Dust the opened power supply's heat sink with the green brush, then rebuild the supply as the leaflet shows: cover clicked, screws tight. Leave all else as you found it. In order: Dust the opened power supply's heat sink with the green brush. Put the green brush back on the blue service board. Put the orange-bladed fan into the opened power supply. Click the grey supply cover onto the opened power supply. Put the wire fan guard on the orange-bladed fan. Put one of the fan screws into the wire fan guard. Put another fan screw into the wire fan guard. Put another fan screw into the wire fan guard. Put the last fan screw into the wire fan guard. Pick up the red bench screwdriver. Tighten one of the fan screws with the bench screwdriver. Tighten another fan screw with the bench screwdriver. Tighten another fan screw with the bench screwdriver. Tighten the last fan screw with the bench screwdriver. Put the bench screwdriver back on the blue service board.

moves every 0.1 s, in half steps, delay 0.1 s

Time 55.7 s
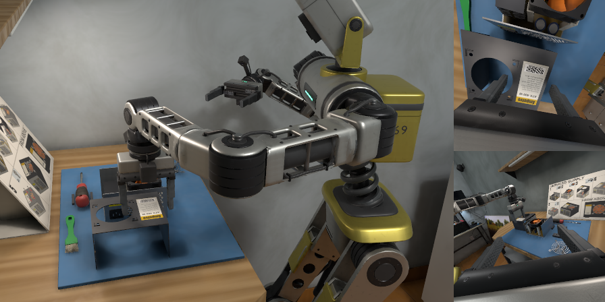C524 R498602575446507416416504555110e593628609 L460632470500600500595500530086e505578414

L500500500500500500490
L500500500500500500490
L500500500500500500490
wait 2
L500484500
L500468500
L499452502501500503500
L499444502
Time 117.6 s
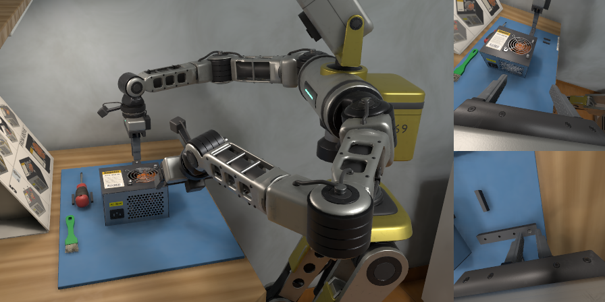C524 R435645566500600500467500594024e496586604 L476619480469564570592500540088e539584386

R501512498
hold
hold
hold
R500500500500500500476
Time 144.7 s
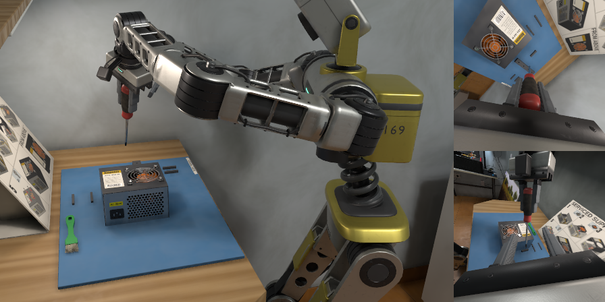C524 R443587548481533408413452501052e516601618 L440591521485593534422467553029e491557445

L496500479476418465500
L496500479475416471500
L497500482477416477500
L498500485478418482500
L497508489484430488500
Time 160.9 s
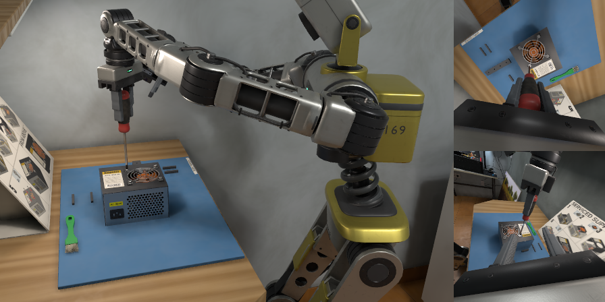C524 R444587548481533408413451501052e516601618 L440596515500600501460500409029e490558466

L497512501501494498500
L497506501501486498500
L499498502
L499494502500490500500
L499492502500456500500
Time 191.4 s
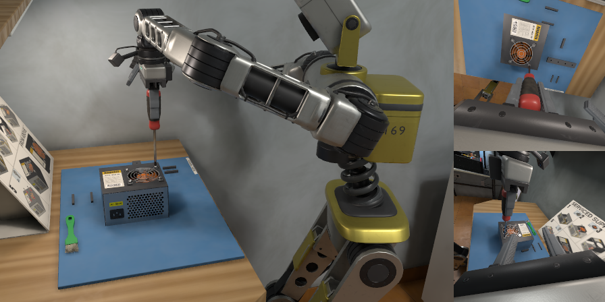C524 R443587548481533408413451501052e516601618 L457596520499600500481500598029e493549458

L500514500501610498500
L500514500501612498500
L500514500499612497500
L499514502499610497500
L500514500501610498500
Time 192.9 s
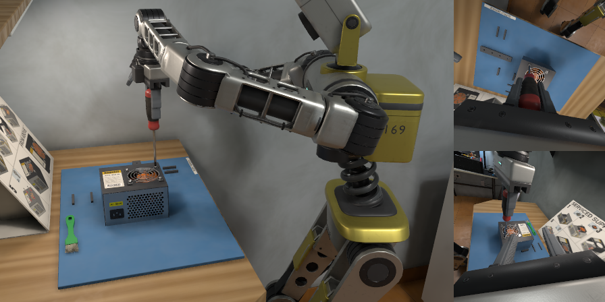C524 R443587548481533408413451501052e516601618 L457596520499600500534500406029e490557458

L500516500501612498500
L500516500501614498500
L499516502499608497500
L499516502499572497500
hold
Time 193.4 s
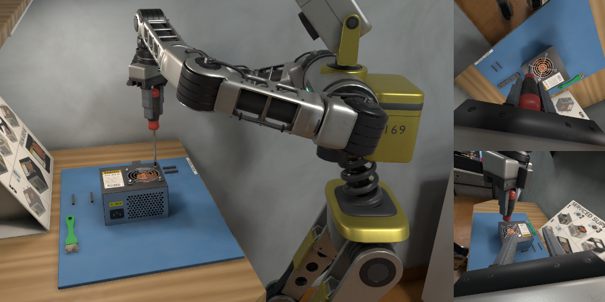C524 R443587548481533408413451501052e516601618 L457596520499600500450500413029e489558458

L500516500500514500500
hold
hold
L499506502501498498500
L499496502501486498500
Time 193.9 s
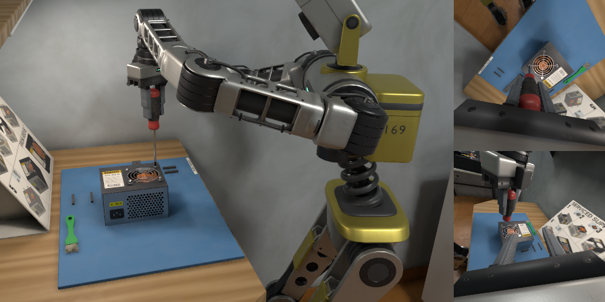C524 R443587548481533408413451501052e516601618 L457596520499600500435500424029e489559458

L500486500501486498500
L502476501500490500500
L502478497500474500500
L500484496500448500500e507478497
L501488494500422500500e510464494
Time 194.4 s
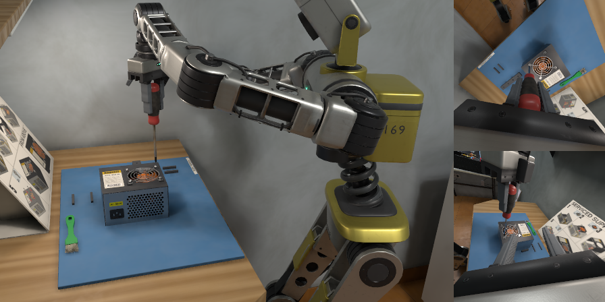C524 R443587548481533408413452501052e516601618 L457593520500600500444500417029e490557459

L503488495500404500500
L501488494500396500500
L500488493500394500500
L502488492500392500500
L503490490500394500500
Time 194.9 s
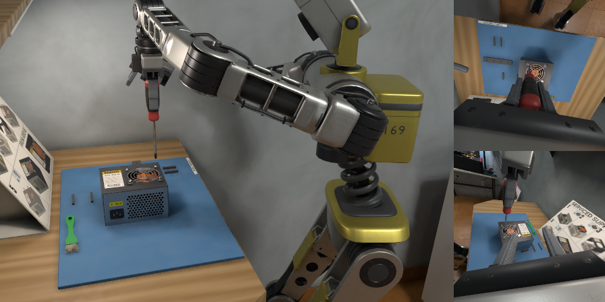C524 R443587548481533408413452501052e516601618 L457589518500600500530500405029e492550457

L505494487500394500500
L506496482500394500500e508482479
L506496478500394500500e509480477
L506494478500394500500e509480477
L508496479500394500500e510482480
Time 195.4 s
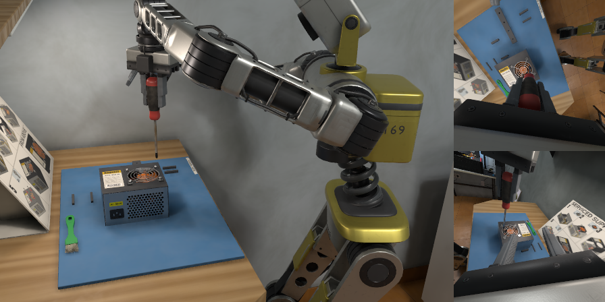C524 R443587548481533408413452501052e516601618 L458587514500600500596500472029e494546453

L508496479500392500500e510482480
L507500481500392500500e510482483
L506500482500394500500
L505504484500394500500
L504506486500394500500
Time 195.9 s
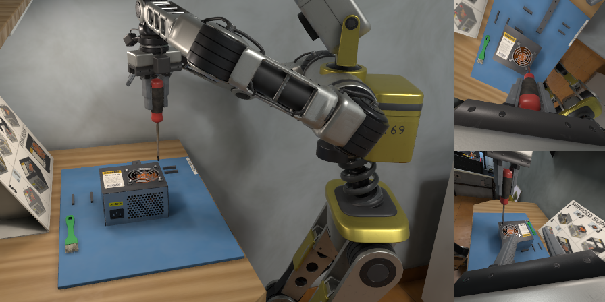C524 R443587548481533408413452501052e516601618 L460587510500600500582500557029e497541447

L504508489500394500500
L504506489500394500500
L505506487500394500500
L504506486500394500500
L503508490500394500500
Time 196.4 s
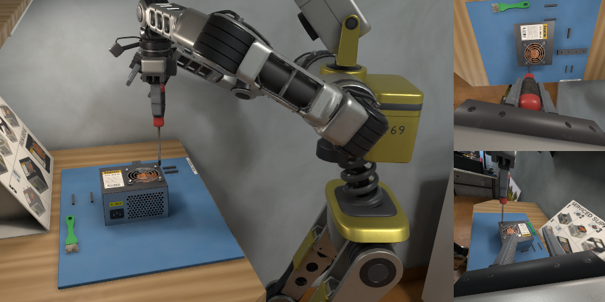C524 R443587548481533408413452501052e516601618 L462589506500600500488500599029e499537444

L501508494498394499500
L502508497500394500500
L501506498500392500500
L501506498500394500500
L501506498500398500500
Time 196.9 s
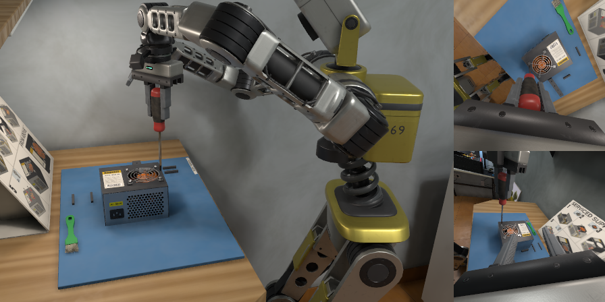C524 R443587548481533408413452501052e516601618 L462591504500600500411500545029e502533444

L502508497500416500500e517476510
L500506496500438500500e516478512
L499502497500466500500
L500500500
hold
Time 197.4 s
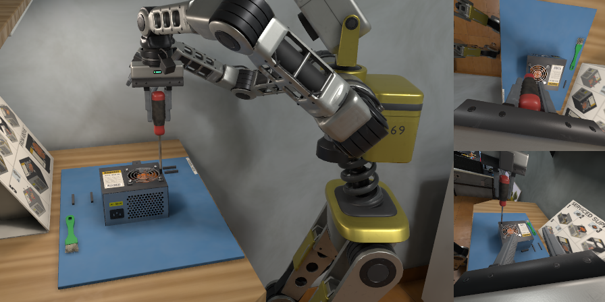C524 R443587548481533408413452501052e516601618 L462592503500600500402500481029e506528447

hold
L500500500
L500500500500500500500
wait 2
L498502499
L497506498
L498508499
L500510500
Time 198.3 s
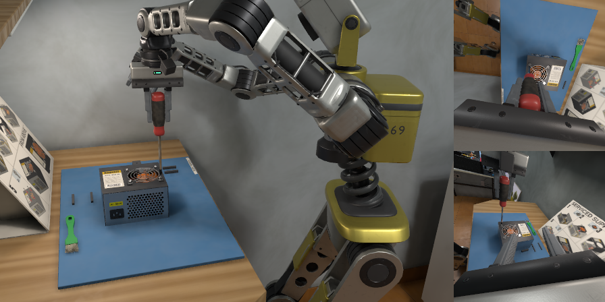C524 R443587548481533408413452501052e516601618 L462593503500600500402500480029e506528447

L501512498
L501512498500508500500
L500510500500544500500
L500510500500584500500
L500510500500604500500
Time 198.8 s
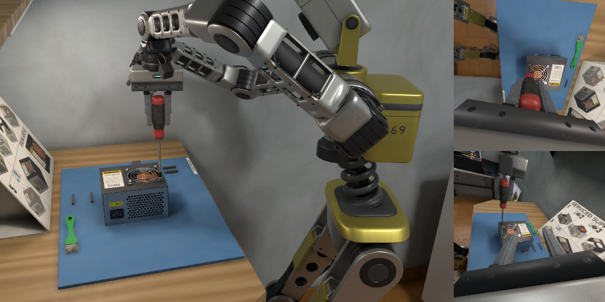C524 R443587548481533408413451501052e516601618 L462595503499600500400499492029e505530446

L500510500500610500500
L500508500500610500500
L500508500501610498500
L498508499501610498500e486522492
L500508500500610500500
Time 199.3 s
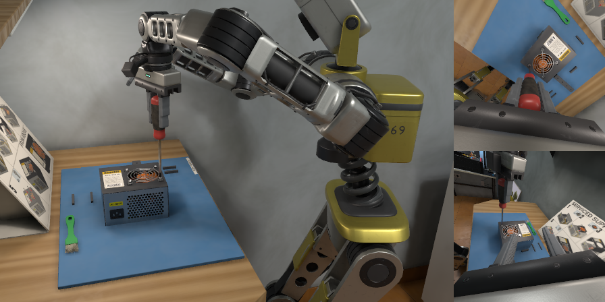C524 R443587548481533408413452501052e516601618 L462595503499600500438500578029e501536442

L500508500500610500500
L500508500500610500500
L500508500499610497500
L500508500500610500500
L500508500500610500500
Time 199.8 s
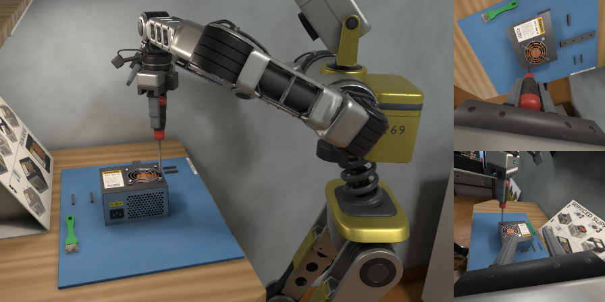C524 R443587548481533408413452501052e516601618 L462595503500600500533500594029e498542440

L500508500500608500500e492518498
L498508499498608499500e494514499
L498508499498610499500
L498508499500610500500
L500508500500610500500
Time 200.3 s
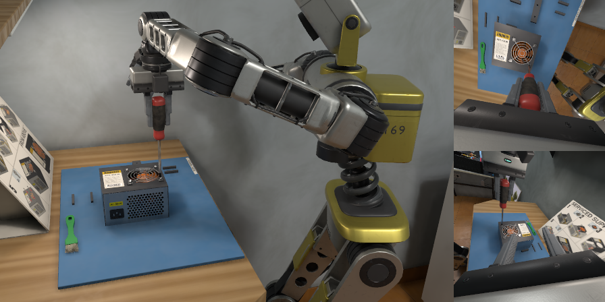C524 R443587549481533408413451501052e516601618 L462595503499600500597501524029e496546439

L500508500500610500500
L500508500498610499500
L498508499498610499500
L500508500500610500500e495512501
L500508500500610500500
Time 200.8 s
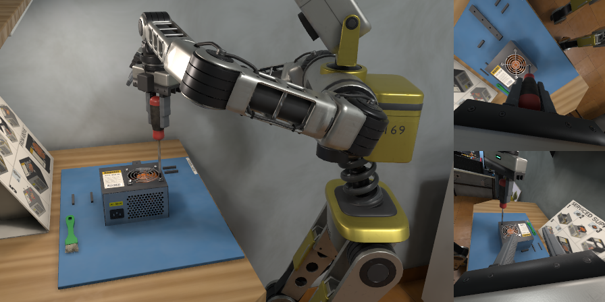C524 R443587548481533408413452501052e516601618 L462595503499600500579501438029e494551439

L500508500500610500500
L497508501499610497500
L498508499499608497500
L500508500500608500500
L502506501500602500500
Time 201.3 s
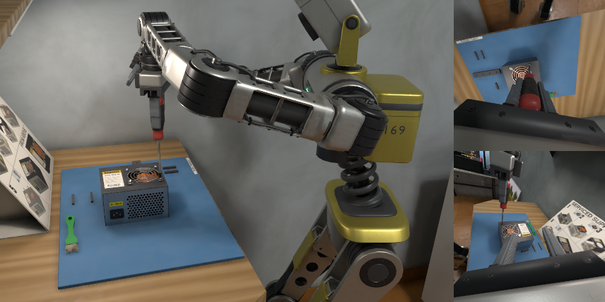C524 R443587548481533408413452501052e516601618 L462595503500600500491500400029e492555439

L500498500500558500500
L500492500500504500500
L500490500500452500500e504484500
L500494500500414500500e506478501
L500498500500398500500
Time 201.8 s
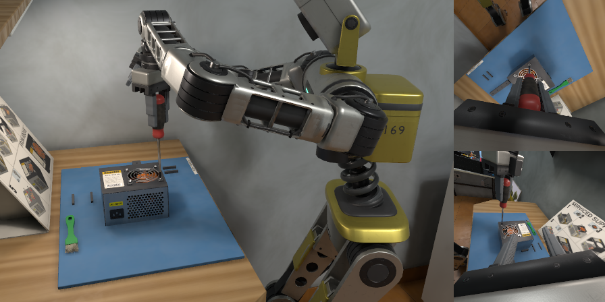C524 R443587548481533408413452501052e516601618 L462594503500600500453500412029e492555439

L500500500500394500500
L500500500501394498500
L500500500500394500500
L500498500500394500500
L500498500500394500500
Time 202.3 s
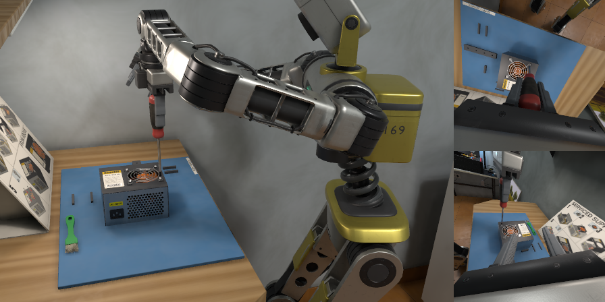C524 R443587548481533408413452501052e516601618 L462594503500600500546500411029e493552439

L500500500500394500500e507482500
L500500500500394500500
L500500500500394500500
L500500500500394500500
L500500500500394500500
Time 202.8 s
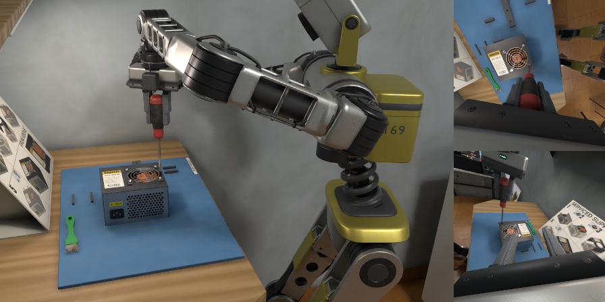C524 R443587548481533408413452501052e516601618 L462594503500600500598500479029e495548439

L500500500499394502500e511478502
L502498501499394502500
L502498501500394500500
L500500500500394500500
L499500497500394500500
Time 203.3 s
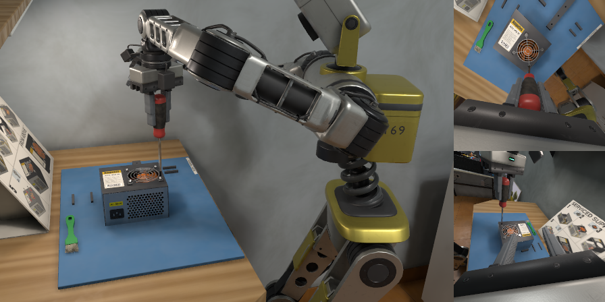C524 R443587548481533408413452501052e516601618 L462594503500600500565500576029e497543440

L500500500500394500500e511476504
L502498501500394500500
L500498500500394500500
L500500500500402500500
L500500500500438500500
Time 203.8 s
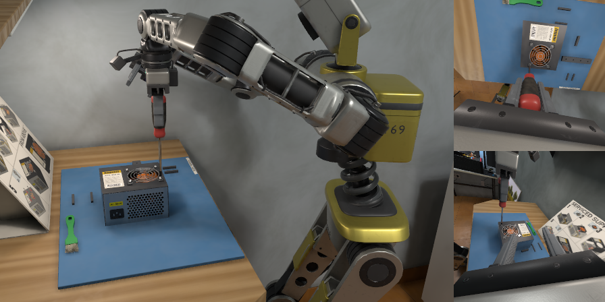C524 R443587548481533408413452501052e516601618 L462594503500600500482500598029e500537441

L500500500500476500500
hold
hold
L500500500500456500500
L500500500500420500500
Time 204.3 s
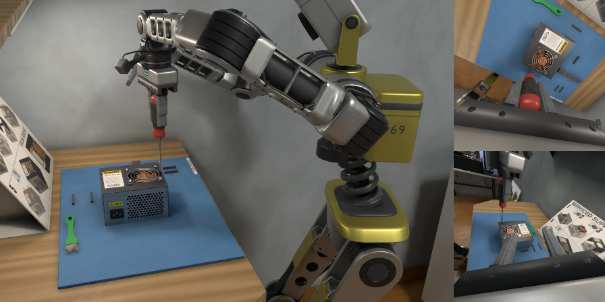C524 R443587548481533408413452501052e516601618 L462594503500600500447500585029e501536442

L502506501500440500500
L502514501500486500500
L500512500500540500500e497508498
L500508500500584500500e492516493
L500508500501606498500e487524490
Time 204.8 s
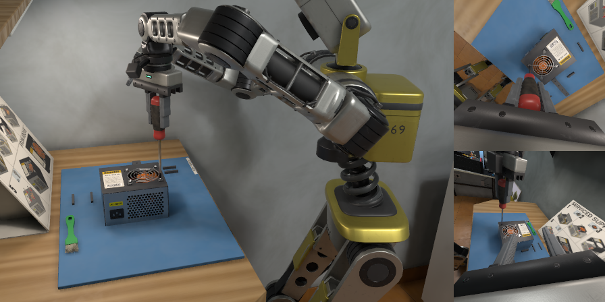C524 R443587548481533408413452501052e516601618 L462595503499600500422500562029e501535443

L498508499501610498500
L498508499501610498500
L500508500500610500500
L500508500500610500500
L500508500501610498500
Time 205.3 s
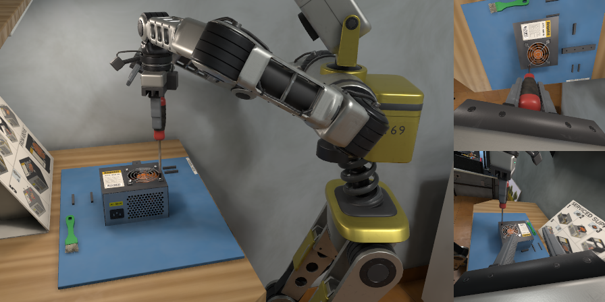C524 R443587548481533408413452501052e516601618 L462595503499600500515500599029e498540441

L498508499501610498500
L500508500501610498500e491518495
L500508500500610500500
L500508500500610500500
L498508499501610498500
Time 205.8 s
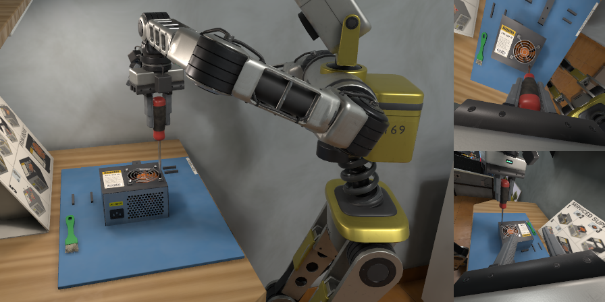C524 R443587548481533408413451501052e516601618 L462595503499600500586501550029e496545439

L498508499499610497500
L500508500501610498500
L500508500500610500500e494516499
L500508500500610500500e496514500
L500508500499610497500e496514500
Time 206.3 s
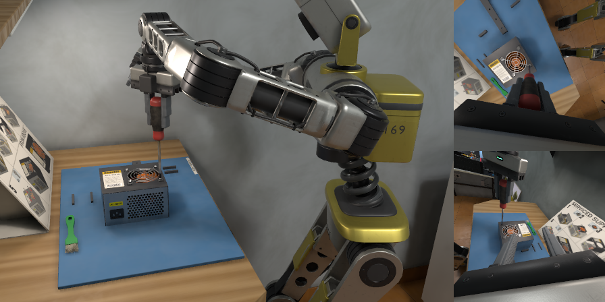C524 R443587548481533408413452501052e516601618 L462595503499600500589501455029e494550439

L500508500499610497500
L500508500501610498500
L500508500501610498500
L500508500501610498500
L500508500500610500500
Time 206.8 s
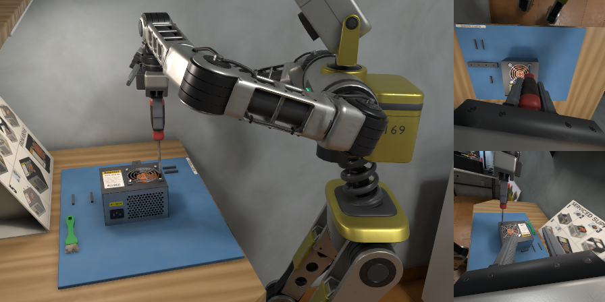C524 R443587548481533408413451501052e516601618 L462596503499600500501500400029e493554439

L500506500500602500500
L500498500499558497500
L500492500499504497500
L500490500500452500500
L500494500500414500500e505484499
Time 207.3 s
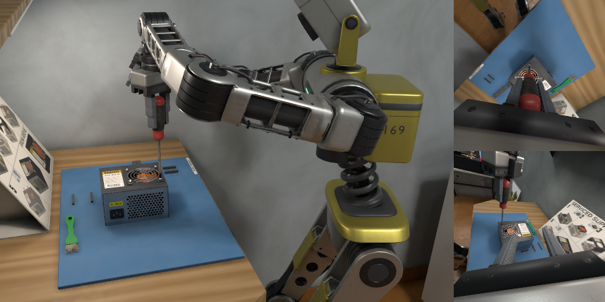C524 R443587548481533408412452501052e516601618 L462595503500600500441500419029e492556440

L500498500500398500500
L498500499500394500500
L500500500500394500500
L500500500502394501500e507484497
L500498500502394501500
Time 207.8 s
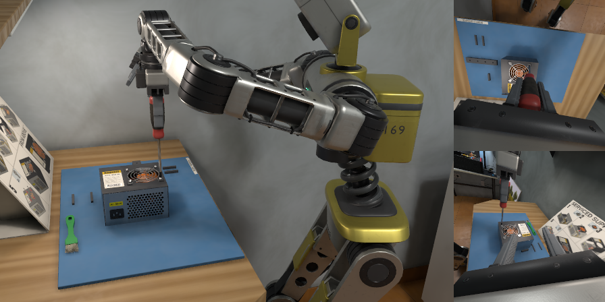C524 R443587548481533408413452501052e516601618 L462594503500600500518500402029e493553440

L501498498500394500500
L498500499500394500500
L500500500500394500500
L500500500500394500500e509480501
L500500500500394500500
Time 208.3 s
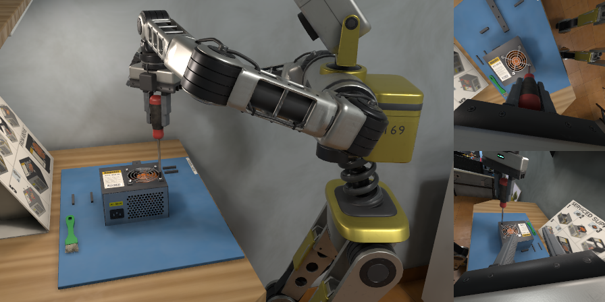C524 R443587548481533408413452501052e516601618 L462594503500600500595500470029e495549439

L500498500500394500500
L500498500500394500500
L501500498500394500500
L502500501500394500500e510478503
L502500501500394500500
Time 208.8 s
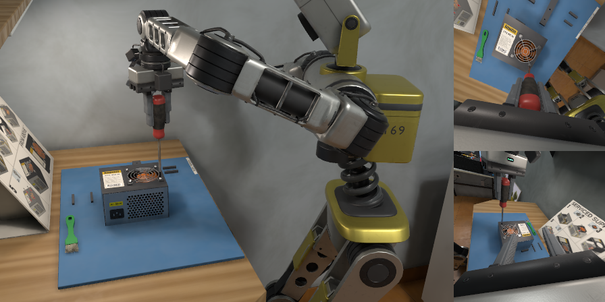C524 R443587548481533408413452501052e516601618 L462594503500600500584500554029e497544440

L500498500500394500500
L500500500500394500500
L500500500500394500500
L500500500500394500500e514474508
L500498500500394500500
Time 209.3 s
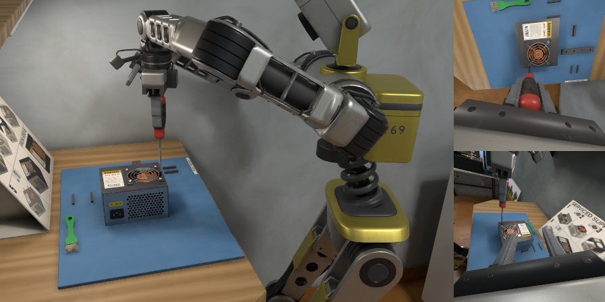C524 R443587548481533408413452501052e516601618 L462594503500600500492500600029e499539441

L502498501500394500500
L502502501500400500500
L500510500500438500500
L500518500500478500500
L500516500
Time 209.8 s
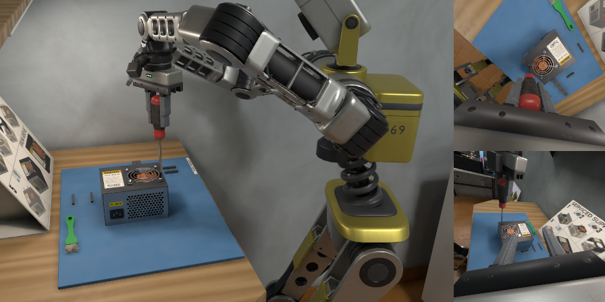C524 R443587548481533408413452501052e516601618 L462595503500600500419500559029e502534443

hold
hold
L498512499499544497500
L498512499499588497500
L499512497501608498500
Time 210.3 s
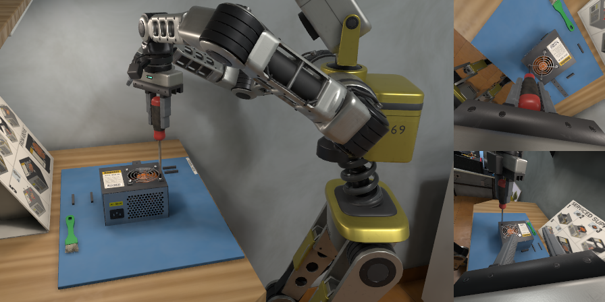C524 R443587548481533408413451501052e516601618 L462596503499600500426500567029e501534443

L501514498501610498500e488524488
L500514500500610500500
L500514500498610499500
L498514499499612497500
L498514499501610498500
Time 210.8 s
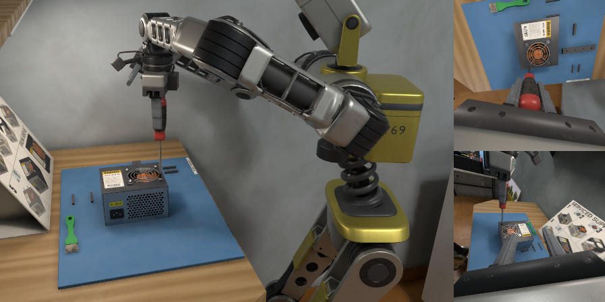C524 R443587548481533408413451501052e516601618 L462596503499600500514501599029e499540441

L498514499501610498500
L500514500501610498500e490522494
L500514500501610498500e491520495
L500514500501610498500e491522495
L500514500501612498500
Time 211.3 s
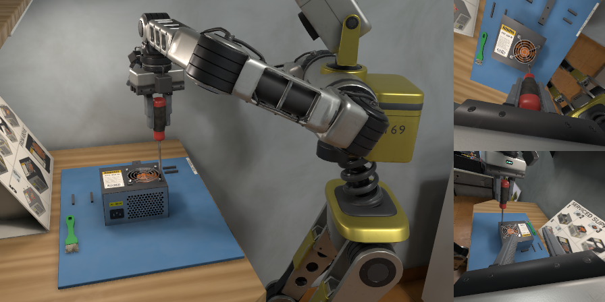C524 R443587548481533408413451501052e516601618 L462596503499600500591501542029e496545439

L500514500499612497500
L500514500499610497500
L500514500499610497500
L498514499501610498500
L498514499501610498500e494520494
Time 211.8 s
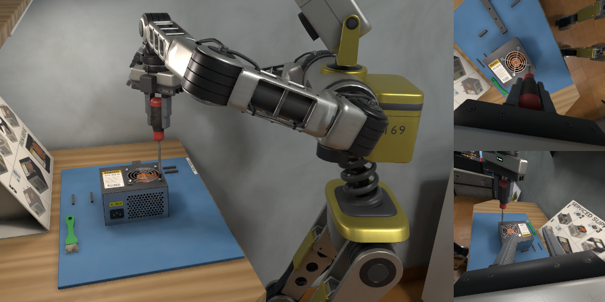C524 R443587548481533408413451501052e516601618 L462596503499600500589501455029e494550439

L500514500499610497500e495518497
L500514500499610497500e494518499
L500514500499612497500e494520499
L500516500499612497500e495522497
L500516500499614497500e494522499
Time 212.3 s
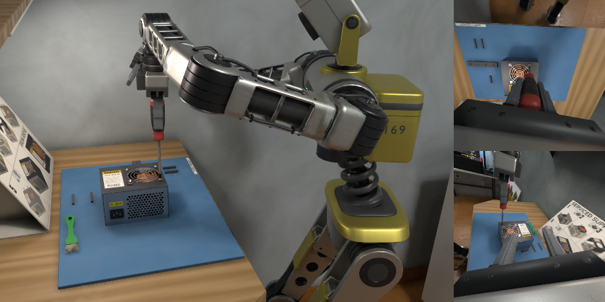C524 R443587548481533408413451501052e516601618 L462596503499600500502500400029e493553439

L500516500499608497500e495520497
L500516500501572498500
hold
hold
L500516500
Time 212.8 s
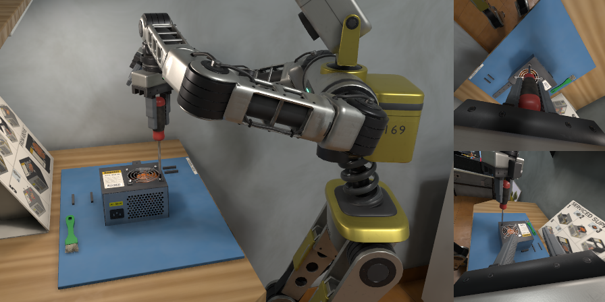C524 R443587548481533408413451501052e516601618 L462596503499600500440500420029e492556439

L500514500
L500506500499498497500
L500496500499486497500
L500486500501488498500
L501478498500490500500
L498480499500474500500
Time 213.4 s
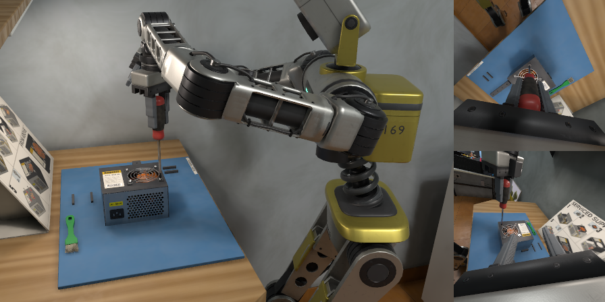C524 R443587548481533408412452501052e516601618 L462595503500600500446500416029e492555439

L496486500500448500500
L494488499500422500500
L494488499500406500500
L494488499500398500500
L494490499500396500500e508478502
